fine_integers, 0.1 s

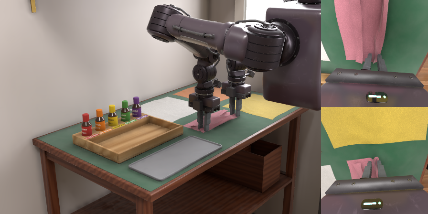R 412 -206 14, 1 0 -100, -100 5 -1, 16. L 418 -5 14, 0 0 -100, -100 5 0, 16. Base. Camera -446 1172 598, 64 -70 -33, -74 -67 -3
41202,-20630,1379,-21629,22716,-64,1592,41802,-458,1363,-21658,22688,-31,1619,0,0,0

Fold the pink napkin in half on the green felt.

41179,-20619,1201,-21633,22723,-40,1428,41692,-477,1053,-21701,22735,60,1271,-1,4,1
